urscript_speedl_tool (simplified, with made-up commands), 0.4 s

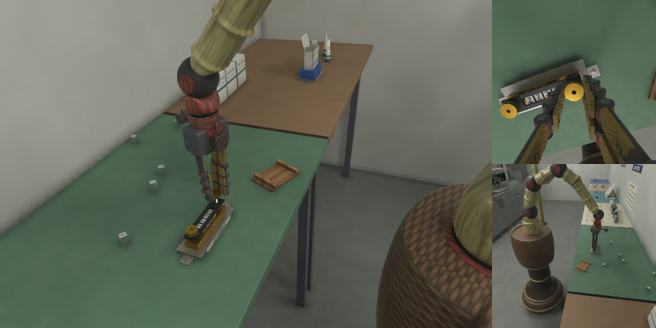R -110 535 680, 0 100 -1, 66 1 75, 25. Base. Camera 618, -4 57 82, 100 7 0

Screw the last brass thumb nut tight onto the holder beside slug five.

speedl(in_tool([-0.006, -0.001, 0.007, 0.00, 0.00, 0.00]), a=5)
rq_move(216)
set_base([0.000, 0.000, 0.000])
